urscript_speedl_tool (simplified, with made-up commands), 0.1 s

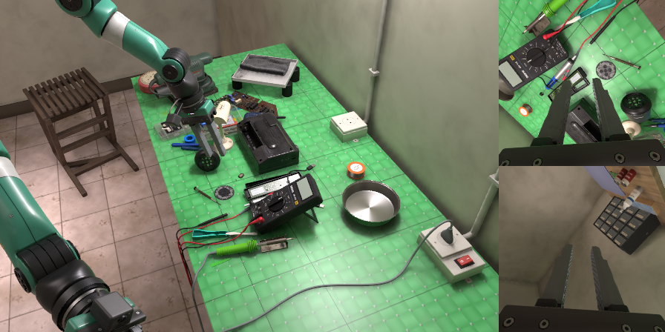R -106 484 169, 73 6 -68, 56 52 65, 26. L -126 731 854, 28 95 -11, -90 30 31, 30. Base. Camera 923, -4 68 74, 100 5 0

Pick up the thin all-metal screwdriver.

right: speedl(in_tool([-0.182, 0.032, -0.067, -0.11, -0.83, -1.63]), a=5)
right: rq_move(173)
left: speedl(in_tool([-0.018, 0.031, 0.031, -0.21, -0.04, -1.48]), a=5)
left: rq_move(161)
set_base([0.000, 0.000, 0.00])
